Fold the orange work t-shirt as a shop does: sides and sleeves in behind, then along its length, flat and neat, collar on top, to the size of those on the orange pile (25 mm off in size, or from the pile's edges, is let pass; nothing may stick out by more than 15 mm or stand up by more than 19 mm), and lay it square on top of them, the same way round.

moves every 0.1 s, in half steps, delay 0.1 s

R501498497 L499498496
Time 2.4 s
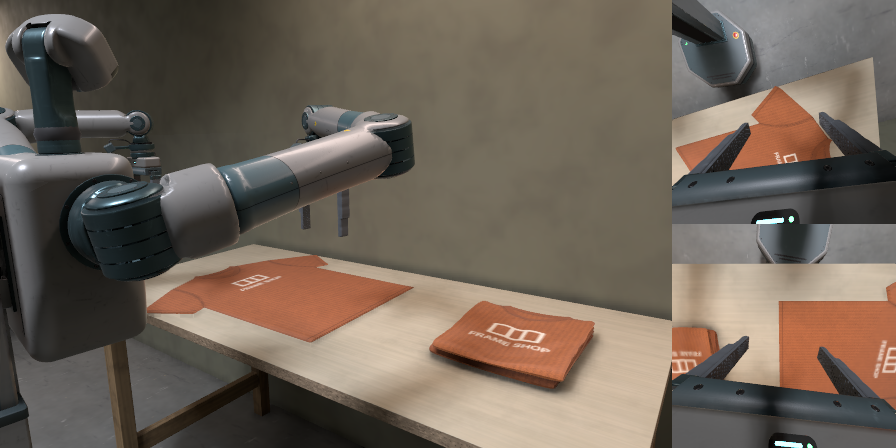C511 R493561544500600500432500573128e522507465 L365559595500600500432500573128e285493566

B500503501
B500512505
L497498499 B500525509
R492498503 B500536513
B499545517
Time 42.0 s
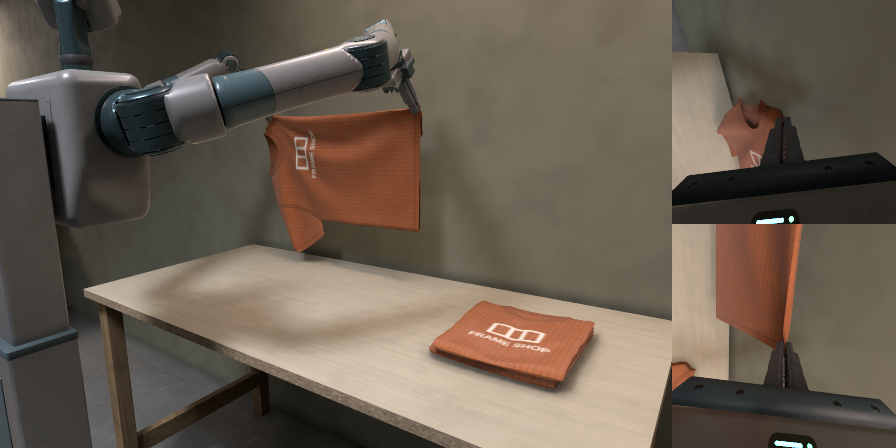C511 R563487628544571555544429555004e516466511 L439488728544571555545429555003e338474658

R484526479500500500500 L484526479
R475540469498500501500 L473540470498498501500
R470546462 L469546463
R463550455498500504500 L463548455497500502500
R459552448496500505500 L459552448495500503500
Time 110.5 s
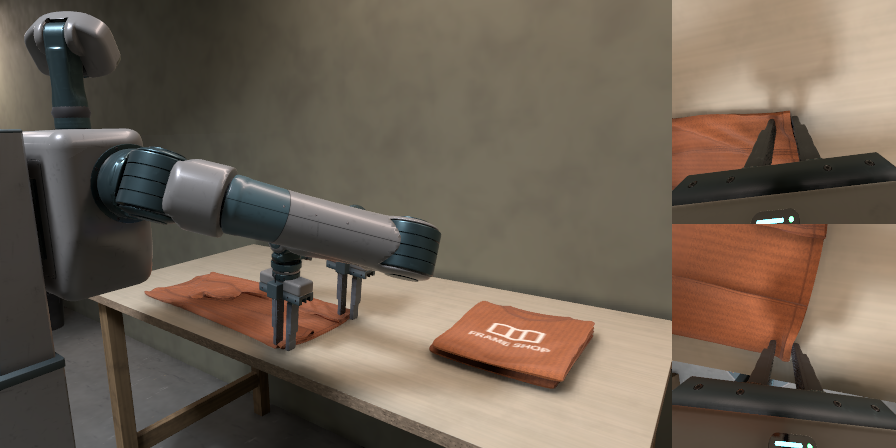C511 R467624519492599506577510438026e530550454 L506624564492600506578510438027e428542572

R493500504499500498496 L492500503500500500495
R493500504 L491500504
R493500504500500500496 L492500503499500498496
R493500504 L492500505
R492500503500500500496 L493500504500500500496
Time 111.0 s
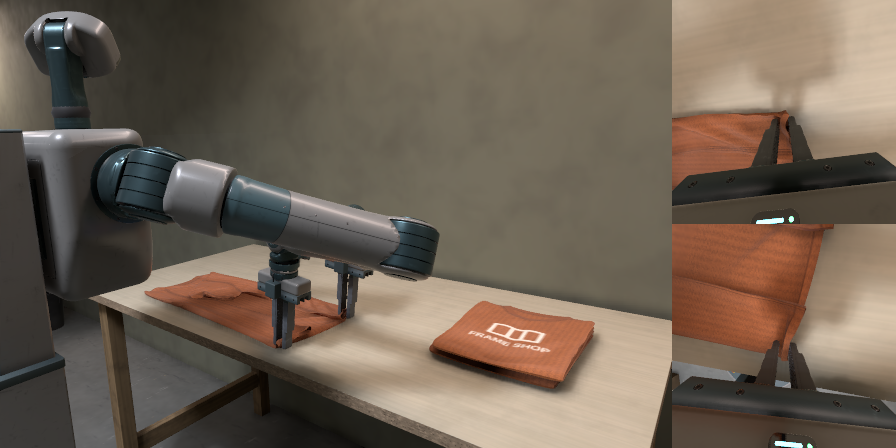C511 R466624520492599506577510438018e530551456 L505624564493600506577509437018e427542574

R492500503 L492500505
R492500503499500498493 L492500503500500500493
R492500505500500500493 L492500505500500500493
R492504505499500498495 L490502507
hold
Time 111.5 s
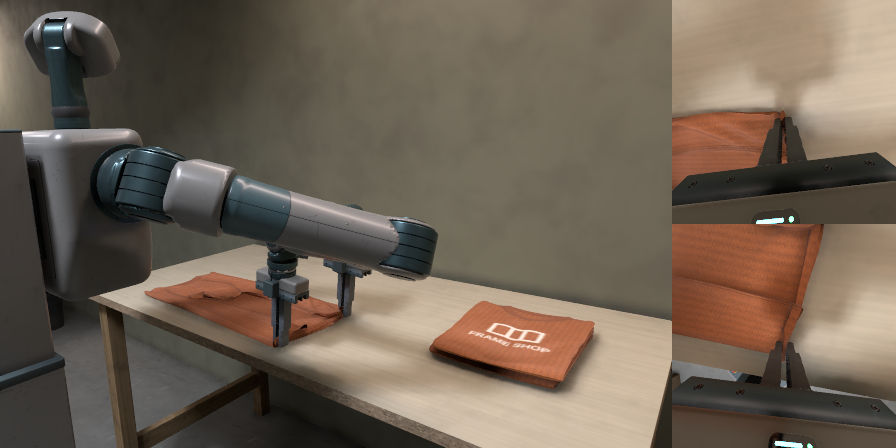C511 R465624521492600506577510437007e530551458 L504624565492600506577510437008e426542575

hold
hold
hold
R492492503 L492490505
R490480507 L488480508
R486466511 L484466513501500497500
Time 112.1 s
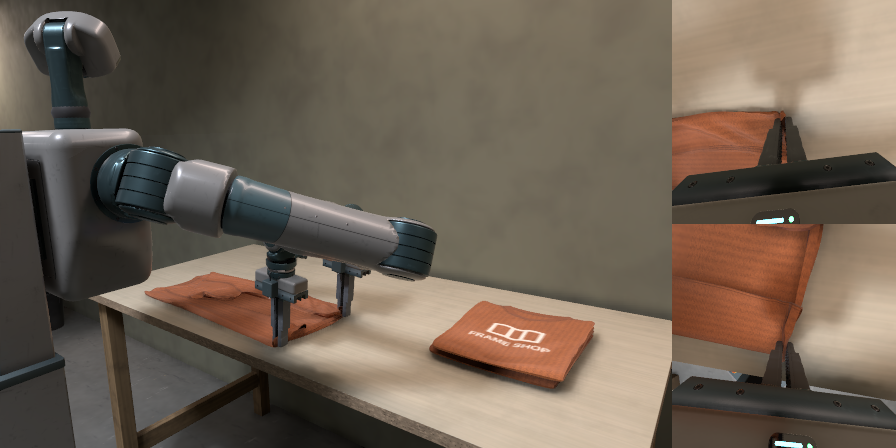C511 R465623521493600506577509437007e530551459 L503623566492599506577510437007e425542577

R483456514 L482456512
R478448514e502472537 L477446515
R476442518 L474440519499500498500
R471436521499500498500 L470436524
R466432529498500497500 L464432528496500498500
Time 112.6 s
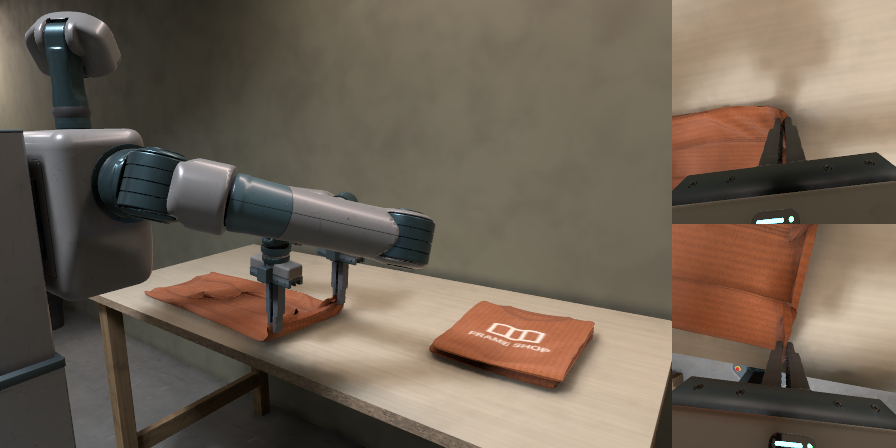C511 R462615524493600506577509437007e530547465 L500615569494600506577509437006e421538584

R462430534 L458428534e461460557
R457426537495498496500 L454426539496498498500
R455426541495498496500 L451424542496500498500
R452426543495500496500 L449426543495500496500
R450428547497500495500 L448428545495500496500
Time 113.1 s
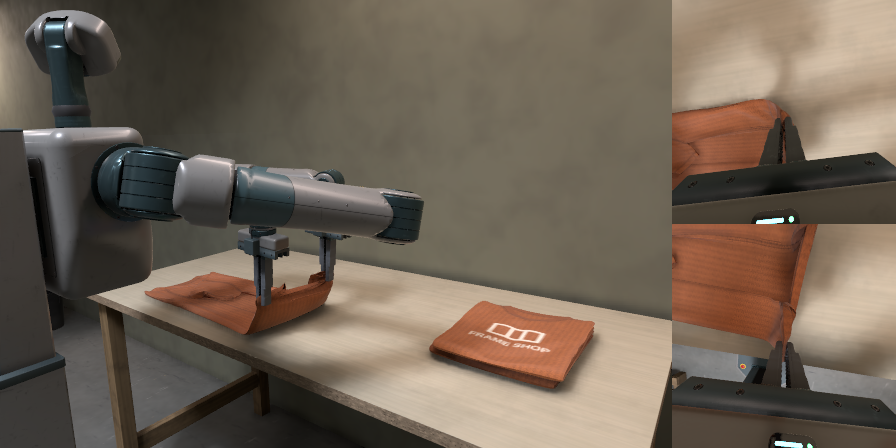C511 R453599532495600504578506438007e526538487 L491599577496600504578506437006e410528600

R448432545497500495500 L447432547
R448436545e461450590 L445436548498500497500
R450440544498500497500 L447438547498500497500e447468547
R450444544498500497500 L446444545
R452448543 L449448543497500499500
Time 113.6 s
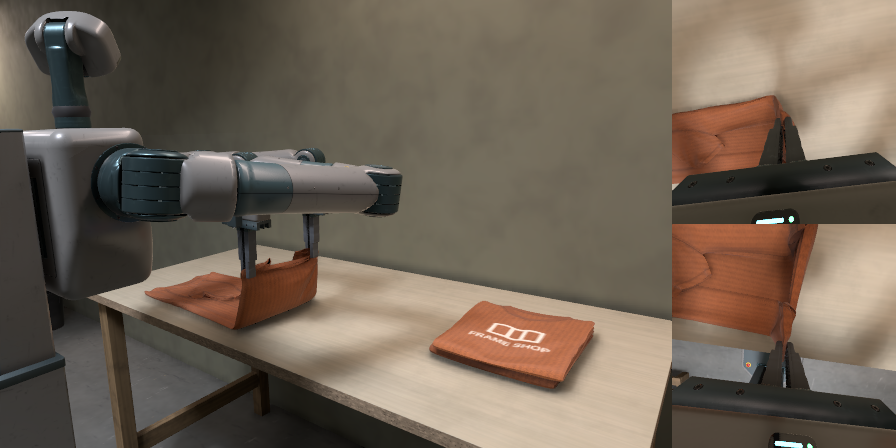C511 R443585542498600501578502437007e518527506 L480585587499600502578502437006e398522611

R454454539 L452454541497500499500
R459460536499500498500 L457460537
R463466531 L461466532499500498500
R469472525 L467472526
R479482516 L478482517
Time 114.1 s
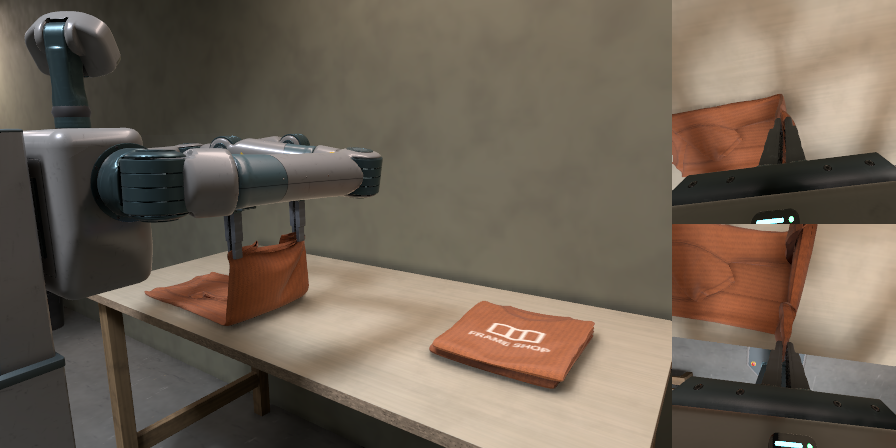C511 R435577550500600500578500437007e511522516 L472577595500600500578500437006e390518616

hold
hold
hold
hold
hold
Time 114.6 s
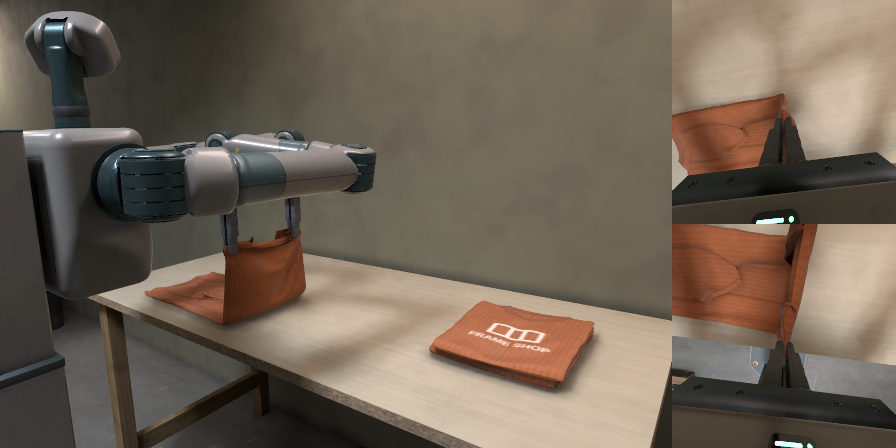C511 R433575552500600500578501437007e509520519 L469575597500600500578500437006e387518618

hold
hold
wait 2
B500503500
B500512500
R496498501499500498500 B500525500
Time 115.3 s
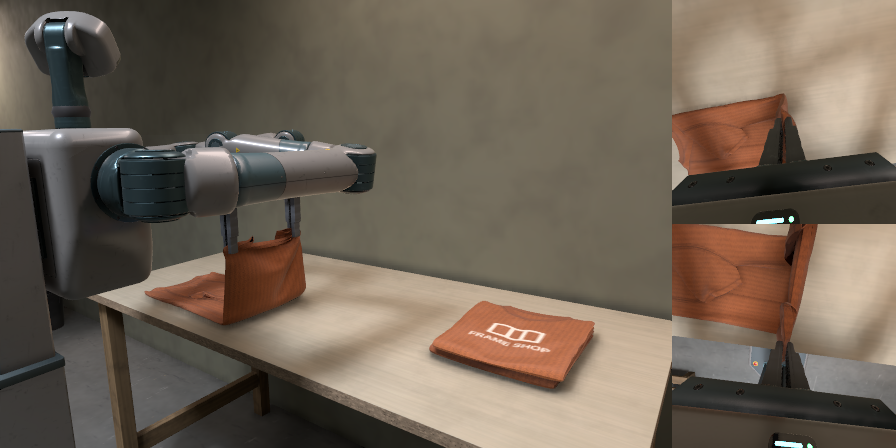C511 R432575553499600501578501437007e508520520 L468575598500600501578501437006e385518619

B500538500
B500549500
R492498503 B500557500
B500561499
B500561499
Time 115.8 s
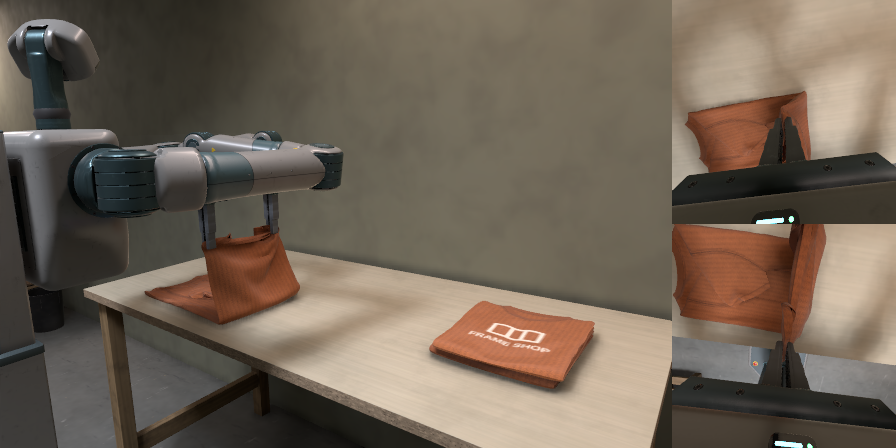C511 R409575571500600500578500437007e486520538 L446575616500600500578500437006e364518636

B500559500
B500555500
B500547500
B500537500
B500525500
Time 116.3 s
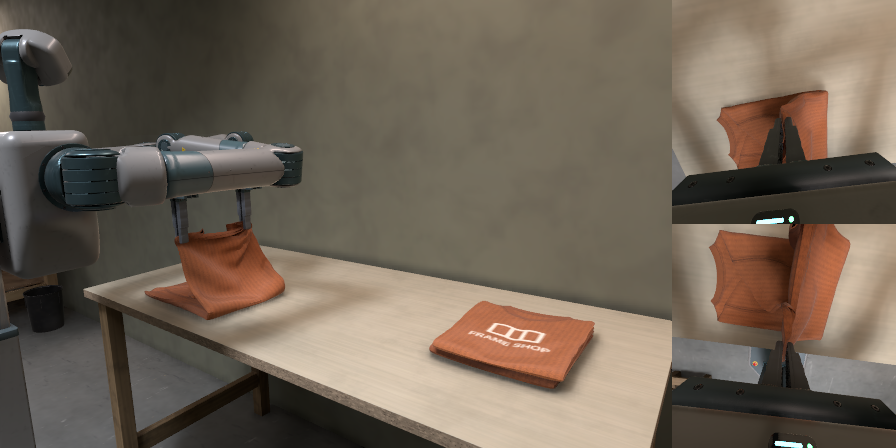C511 R387575589501600500578499437007e464520555 L424575633501600500578500437006e343518654

B500511500
hold
hold
hold
hold
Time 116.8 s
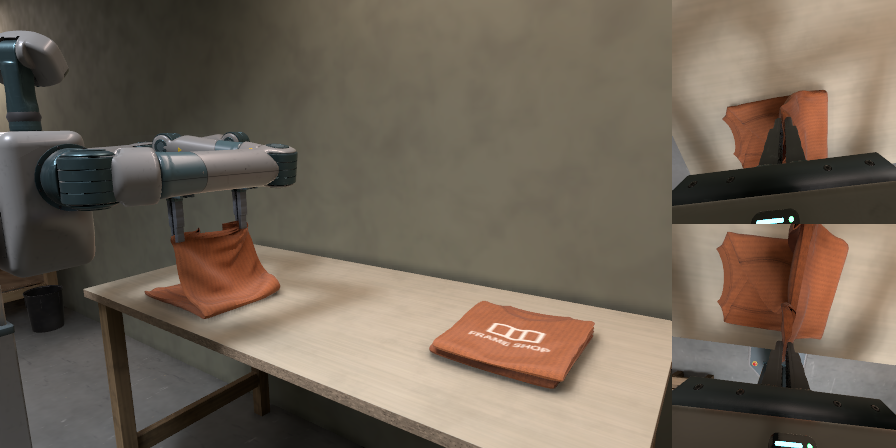C511 R387575589500600500578500437007e463520556 L423575634500600500578500437006e341518655

hold
hold
hold
hold
R492506505499500498500 L489506505499500498500
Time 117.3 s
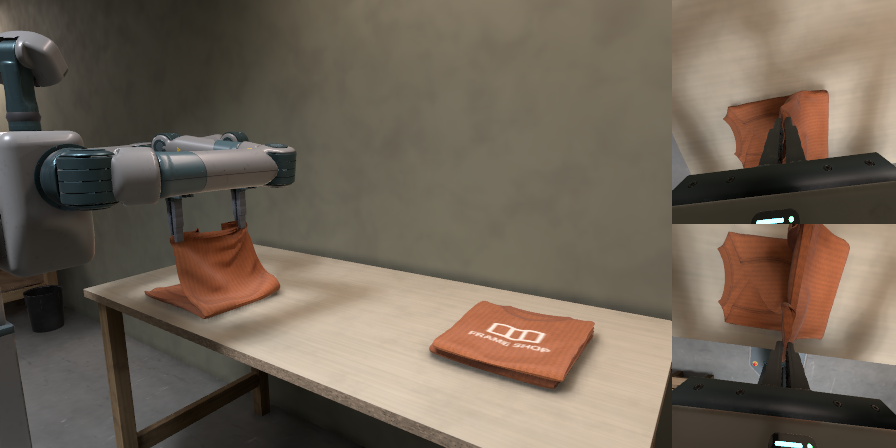C511 R386575590500600500578500437007e462520557 L423575634500600500578500437006e341518656

R480516513498500497500 L478514514498500497500
R468526524497500495500 L464526526497500495500
R460534531496500493500 L458534530494500494500
R455542534494500494500e452494548 L454542535494500494500
R454550535494498494500e449488550 L451550534493500493500
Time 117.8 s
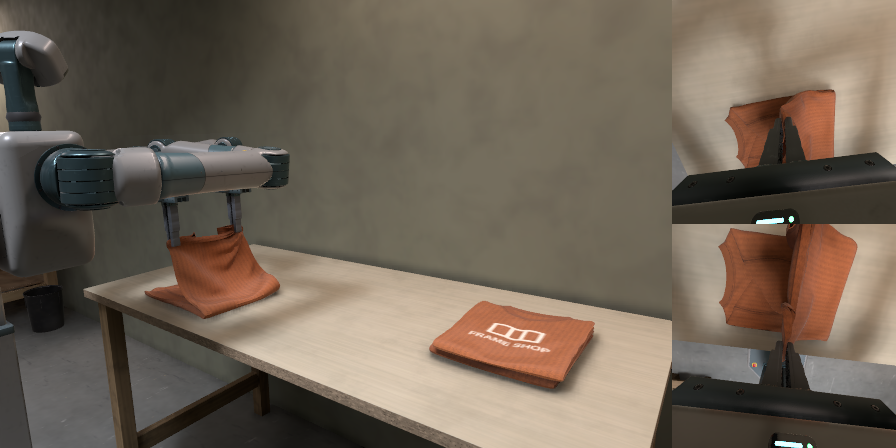C511 R380581595503600497578495437007e455522564 L416581639503600497578496437006e331523660

R455556537495498492500 L450556537493500493500
R456562536495500492500 L449562536493500493500
R455568534495500492500 L452566536495500492500
R457572533495500492500 L455572534493500490500
R460576531495500492500 L459574532493500490500e431548511
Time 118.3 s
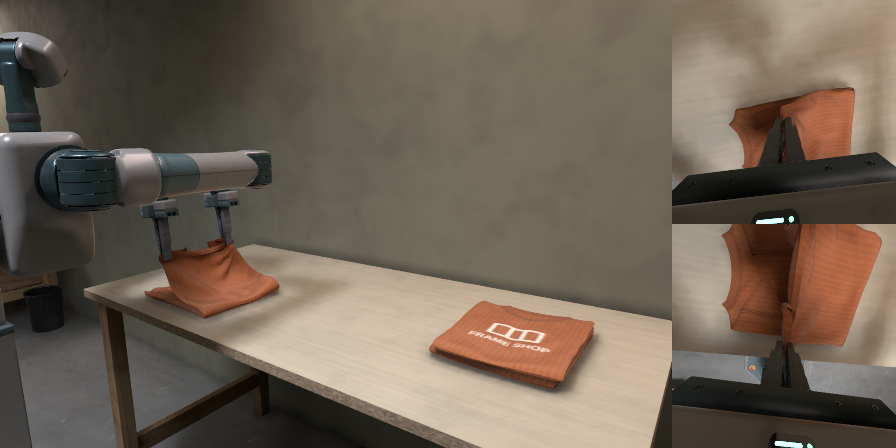C511 R371595603509599492577488438007e442525575 L406595648509599492577488437006e316533665

R465576527495500492500 L461576528493500493500e438544507
R469574522496500493500 L466574525493498493500
R474570519496500493500 L470570520496498493500
R479560516498500494500 L476560518497500495500
R483550511498500494500 L482550512497500495500
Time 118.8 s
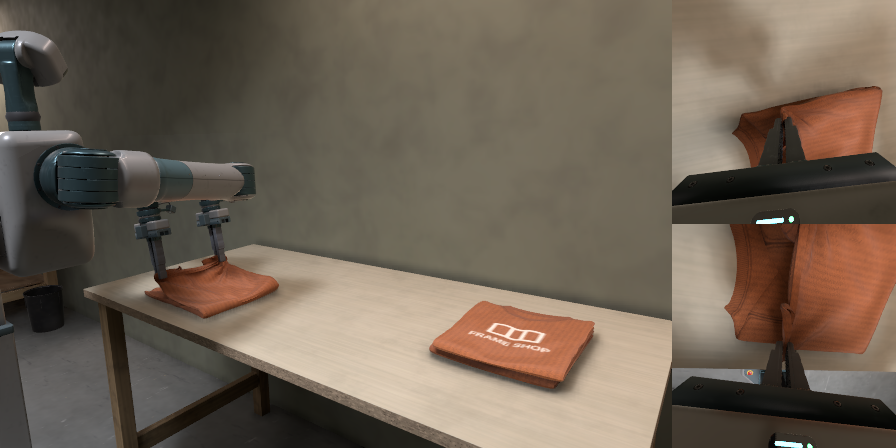C511 R364610608515598487576480438007e430534581 L399610653515598488577481439006e304542666

R490532507 L488532508
hold
hold
hold
hold
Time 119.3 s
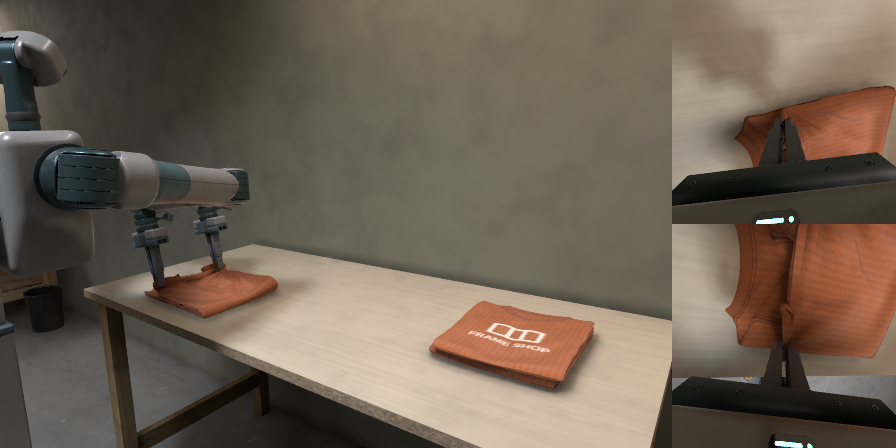C511 R363614609517598487576479438007e428536582 L397614654516598487576479439006e301544666

R499498498
hold
hold
L501496494
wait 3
R501502497 L499502498
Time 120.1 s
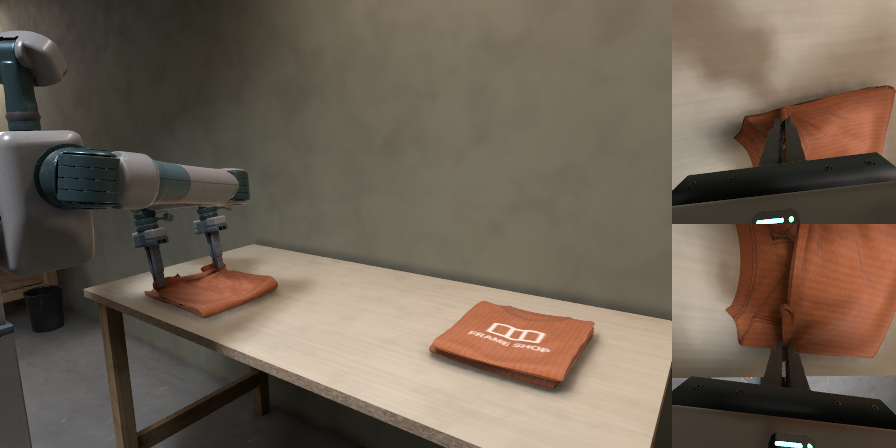C511 R363614609516598487576479438007e427536582 L398614654516598487576479439006e302544666

R499508498499500498500 L499508498499500498500
R499516498498500497500 L499516498498500497500
R498522501 L496522498
R498522501498500497500 L496520498498500497500
R497518499 L498516497498500497500
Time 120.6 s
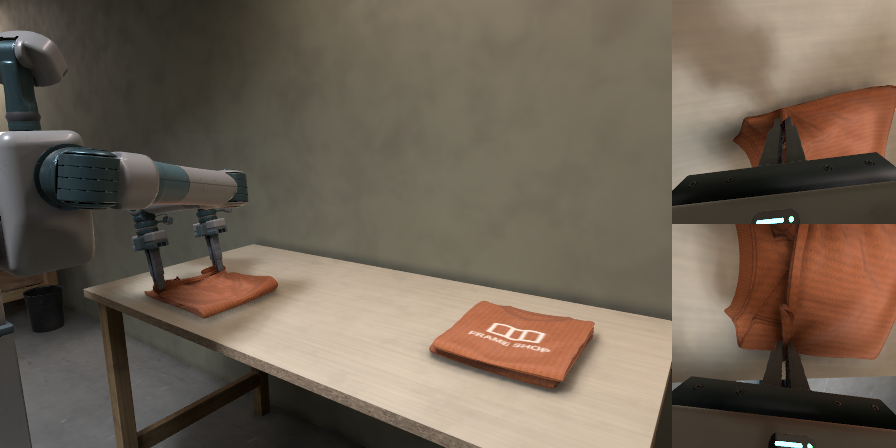C511 R363618610518597486576477439007e426538583 L397618654518597486576477439006e300547665

R499510498499500498500 L499510498
hold
hold
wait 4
R502498496
hold
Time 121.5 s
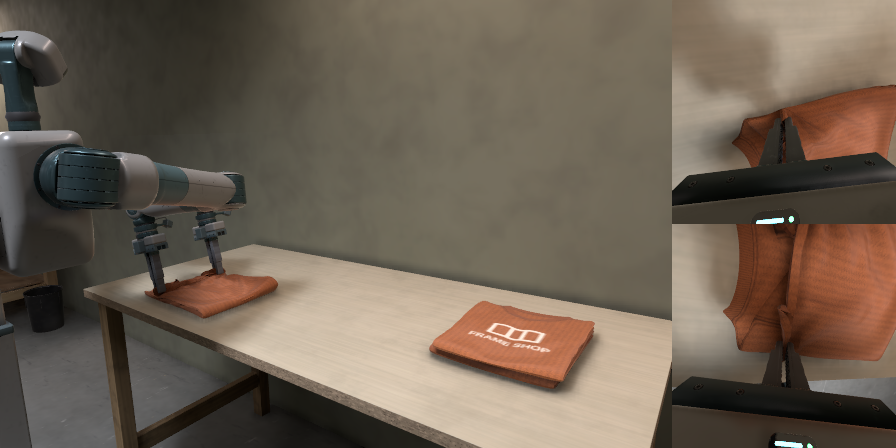C511 R362619610519597485575476439007e425539583 L397619654519597485576476439006e299548665

hold
hold
hold
R497498499500500500508 L497498499500500500509
R494498502500500500517 L496498501500500500518
R492498503 L492498503
